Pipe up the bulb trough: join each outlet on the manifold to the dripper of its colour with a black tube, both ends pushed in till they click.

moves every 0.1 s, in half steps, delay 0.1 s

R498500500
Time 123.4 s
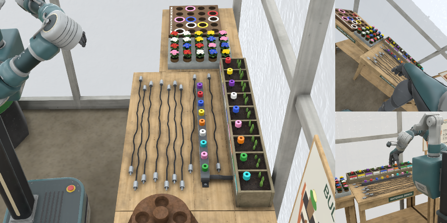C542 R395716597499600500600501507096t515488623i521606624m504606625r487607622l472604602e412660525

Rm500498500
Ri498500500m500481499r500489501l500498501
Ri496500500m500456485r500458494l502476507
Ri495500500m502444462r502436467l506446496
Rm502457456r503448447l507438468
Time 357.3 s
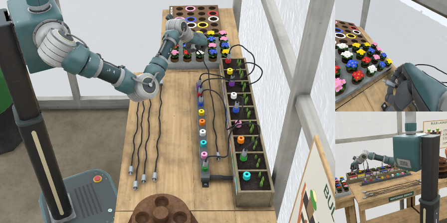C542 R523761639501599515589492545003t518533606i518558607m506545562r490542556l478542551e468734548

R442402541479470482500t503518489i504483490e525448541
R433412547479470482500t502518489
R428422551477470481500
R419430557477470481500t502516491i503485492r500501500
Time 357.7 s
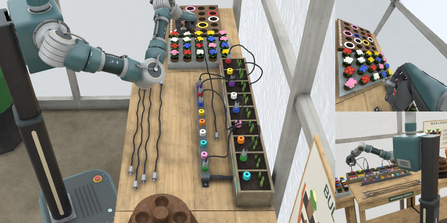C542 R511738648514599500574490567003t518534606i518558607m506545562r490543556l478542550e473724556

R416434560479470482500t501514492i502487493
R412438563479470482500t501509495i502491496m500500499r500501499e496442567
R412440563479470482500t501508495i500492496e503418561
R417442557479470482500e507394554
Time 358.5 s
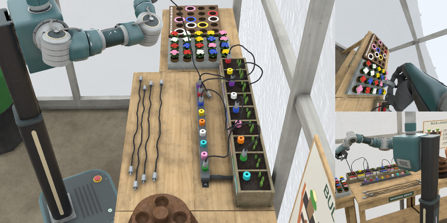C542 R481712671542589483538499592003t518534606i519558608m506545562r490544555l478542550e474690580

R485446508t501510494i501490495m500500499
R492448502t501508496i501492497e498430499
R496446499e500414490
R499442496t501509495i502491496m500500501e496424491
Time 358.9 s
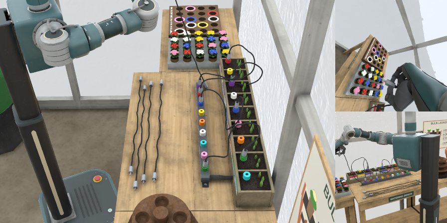C542 R477702673544588483535501594003t518534606i518558608m506545562r490544555l478542550e472676582

R498452499t501508495i502492496m500500501e493446496
R498470499
hold
hold
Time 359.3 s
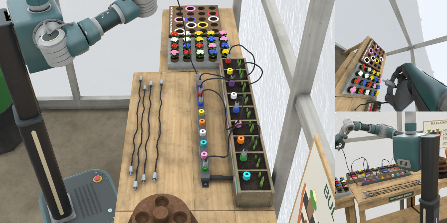C542 R478691673544588483535500594003t519534606i519558608m506545563r490544555l478542550e471664581

hold
hold
hold
hold
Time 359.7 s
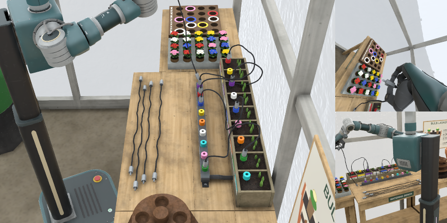C542 R478691673544588483535500594003t519534606i519558608m506545563r490544555l478542550e471664581

R498500499
hold
hold
hold
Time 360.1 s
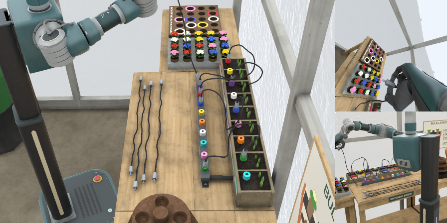C542 R477691673544588483535500594003t519534606i519558608m506545563r490544555l478542550e471664581

R497502470500500498500e513480470
R496506441e527478444
R499506422t501509495i501491495e534490436
R498508424t501511494i501489494e532504439
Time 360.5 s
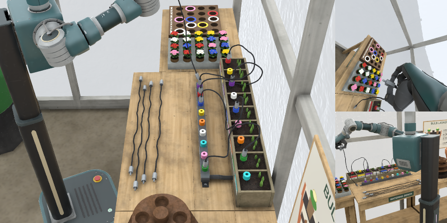C542 R477691668544588483535500594003t519534606i519558608m506545563r490544555l478542550e474661575

R499514428t501513493i501487493
R497522431t502515491i503486492
R496532433t501511494i502490495m500500499
R496542435t501508496i502492497
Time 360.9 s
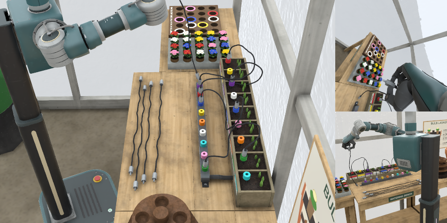C542 R477695652544588484535500594003t519534606i518558608m506545563r490544555l478542550e480663562

R497554437
R497560439i501492496
R497562439m500500501
R499562436498502500500e512532441
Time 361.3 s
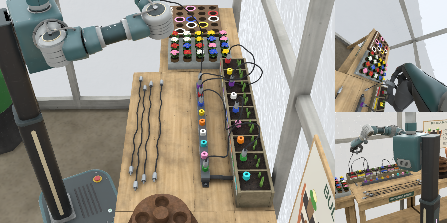C542 R477704640544588484535500594003t519534606i519558608m506545562r490544555l478542550e485670550

R502560417496510501500e509526434
R507558395493520504500e506524422
R513556384491524504500
R515556385489526505500t501510494i502490495
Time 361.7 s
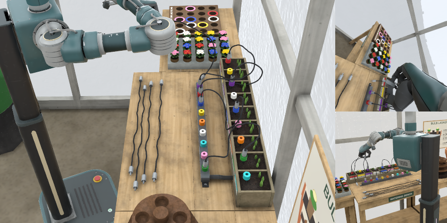C542 R477717623543588480539502592003t519533606i518558608m506545563r490544555l478542550e487676535

R517554393488524503500t501512493i502488493
R523554402488524503500t501514492i503486492
R534554413488524503500t501513493i503487493e486516425
R543552422486522503500t501508495i502492496m500500499
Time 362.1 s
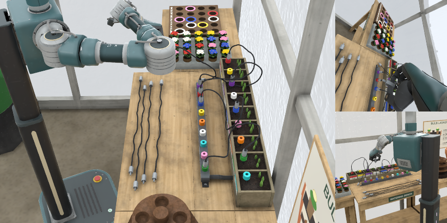C542 R481728599535588467555509583003t519534606i518558608m506545563r490544555l478542550e486682518

R546548419486520503500t501508496
R544548411488520503500t501509495
R542548401488520501500t500508496i501492496
R536546396487518499500m500500501
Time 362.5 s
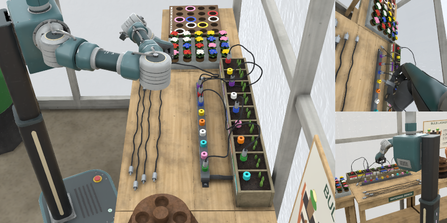C542 R491741578526585453568519571003t519534606i519558608m506545562r490544555l478542550e481685503

R529544392485516499500
R520542388485516499500t501509495i501491496
R510542388485514498500t501508495i501492496
R505540394487514497500i502491496
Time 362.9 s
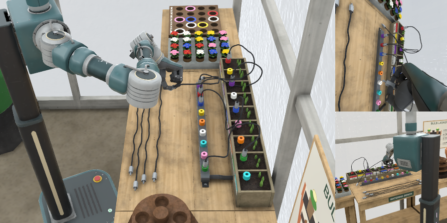C542 R497750554519579442576525560003t518534606i518558608m506545563r490544555l478542550e472688486

R507538404486512495500i501492496
R516536414486512493500t501508496
R524536422486510493500
R529534427486508493500
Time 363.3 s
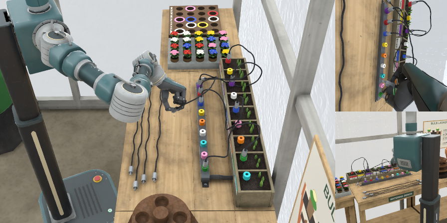C542 R499758532516573433582528550003t518534606i518558608m506545563r490544555l478542550e462690475

R528532431485508491500t501510495i502490495
R528530438485508489500t502512493i503488493e489502490
R528526446485506487500t502514492i503486492e497498497
R528524454486504487500i501485492e498504499
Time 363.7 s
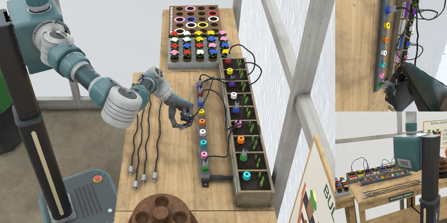C542 R505764519515565426586529543003t518534606i518558608m506545563r490544555l478542550e459691471

R526522463486504487500t501512494i498488494e503508503
R522520472486504485500t501510495i500489495m500500499
R522516480486502483500t501509496i500490495
R519516485487502482500i502490495
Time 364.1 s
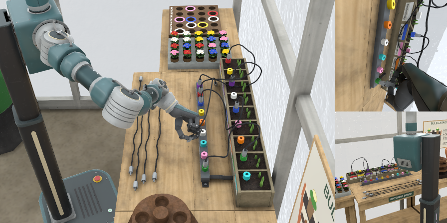C542 R511769509518556419590525537003t517534606i519558608m506545563r490544555l478542550e460692472

R518514489487502482500
R517512494489500480500m500500501
R516510496491496482500
R516508498496492483500
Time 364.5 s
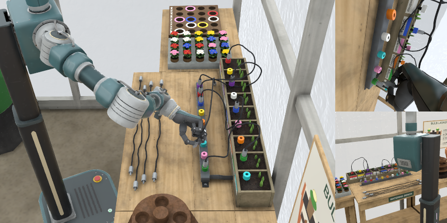C542 R517773505524544413593515534003t516533607i518558608m506545562r490544555l478542550e463696476

R514508499498490484500
R514508499499490486500
R513508501499488486500
R513508501501488485500
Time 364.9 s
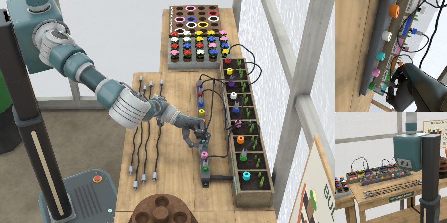C542 R521774505534538414592506539003t516533607i518558608m506545563r490544555l478542550e463698477

R513508501501488485500
R513506501501488485500
R506504501500492492500
hold
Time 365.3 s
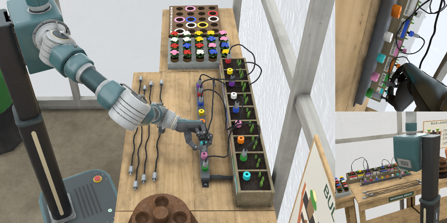C542 R524776505546534418588496547003t516533607i518558608m506545563r490544555l478542550e463700477

hold
hold
hold
R499498502
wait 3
R497506503499500486500
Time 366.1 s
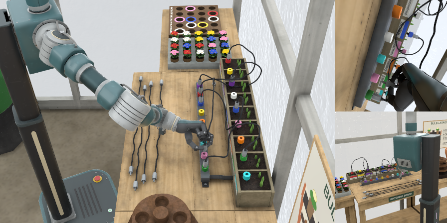C542 R525776505547534419587496548003t516533607i518558608m506545563r490544555l478542550e463700477

R495514503498500474500
R495516503499500480500t502511494i502489494
R496510501t502510495i502490495
R498508500
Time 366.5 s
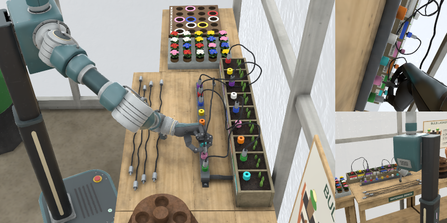C542 R525779505551528418586485549003t516533607i518558608m506545563r490544555l478542550e464705481

R498508500
R499508502
R496508501
R498508499t503512494i502488494
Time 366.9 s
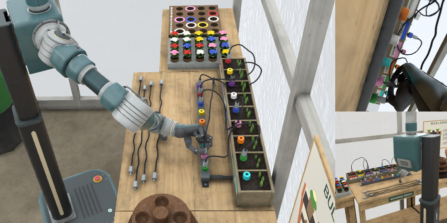C542 R525780506551527418586485549003t516534607i519558608m506545563r490544555l478542550e465706482

R498506499t503514493i502486492
Rt504515492i503484491
Rt504517490i503483489
Rt505519489i502481488
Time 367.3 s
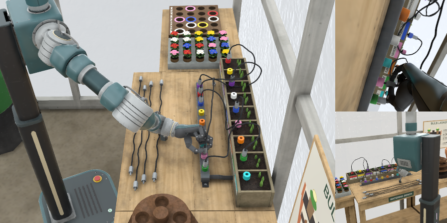C542 R525781506551527418586485549002t515534606i521557608m506545563r490544555l478542550e465706482

Ri503481487
Rt505519489
R496502499499500504500t505518490i504482489
R496502499502500518500
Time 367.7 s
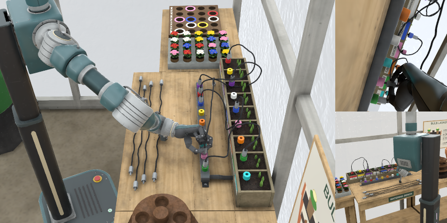C542 R525781506551528418586485549002t515535606i519557608m506545563r490544555l478542550e465706482

R494502499507498529500t504516491i503483490e495468481
R493502498511498530500
R492504500517498529500t504516491
R492504500523498525500i503483490
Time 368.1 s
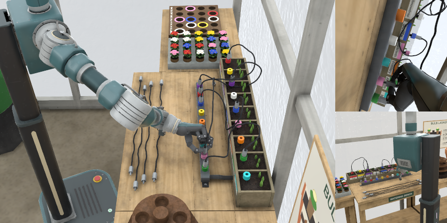C542 R525781506545541421587497548002t515534606i519558608m506545563r490544555l478542550e464701479

R490504500528498522500
R490502502531498519500
R491500504533498519500
R489502505531498519500
